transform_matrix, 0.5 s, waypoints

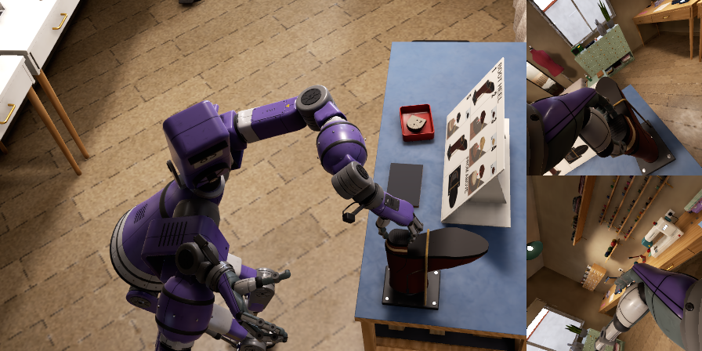R 379 -430 553, 100 0 7, 1 -99 -11, 96, tips 15 -12 123, 21 106 124, 4 106 125, -13 107 122. L 586 -79 259, 0 0 -100, -100 7 0, 44, tips 15 -17 124, 24 -76 125, 6 -76 125, -10 -40 62. Base. Camera 627 -1033 1711, -22 60 -77, 98 13 -17
right matrix: -0.067 0.007 0.998 0.379 -0.109 -0.994 0.000 -0.430 0.992 -0.108 0.068 0.553; gripper: 0.096; thumb: 0.015 -0.012 0.123; index: 0.021 0.106 0.124; middle: 0.004 0.106 0.125; ring: -0.013 0.107 0.122
left matrix: -0.074 -0.997 0.000 0.586 -0.997 0.074 0.002 -0.079 -0.002 0.000 -1.000 0.259; gripper: 0.044; thumb: 0.015 -0.017 0.124; index: 0.024 -0.076 0.125; middle: 0.006 -0.076 0.125; ring: -0.010 -0.040 0.062
base: 0.000 0.000 0.000

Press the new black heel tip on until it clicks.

right matrix: -0.067 0.008 0.998 0.379 -0.108 -0.994 0.000 -0.430 0.992 -0.108 0.067 0.553
left matrix: -0.074 -0.997 0.000 0.586 -0.997 0.074 0.002 -0.079 -0.002 0.000 -1.000 0.263; gripper: 0.029; thumb: 0.017 -0.043 0.118; index: 0.023 -0.061 0.122; middle: 0.006 -0.063 0.122; ring: -0.010 -0.041 0.057
